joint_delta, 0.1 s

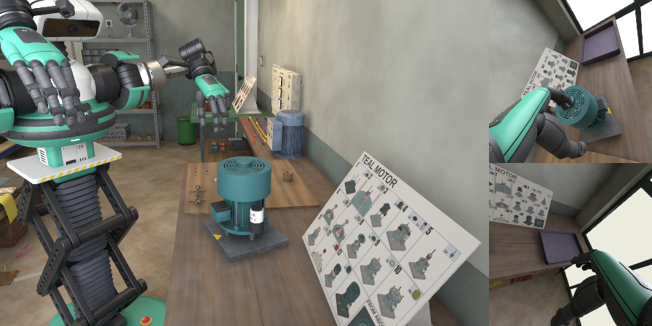R joints 109 61 -70 113 -99 95 -129, 461 -212 424, 0 0 -100, 100 0 0, 96, tips 15 -12 123, 21 106 124, 4 106 125, -13 107 122, -28 104 102. L joints 117 75 -94 130 81 -71 43, 426 200 317, 2 0 -100, -96 27 -2, 70, tips 15 -4 124, 24 -89 126, 6 -89 125, -10 -40 66, -22 -39 59. Torso joints 306. Base. Camera 1042 -465 539, -56 75 -35, 80 60 0

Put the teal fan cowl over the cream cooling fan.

R500500500500499500500500r500500500 L508525514536517480508500t500500500i499500499m499500500r500500500l500500500 B500500500
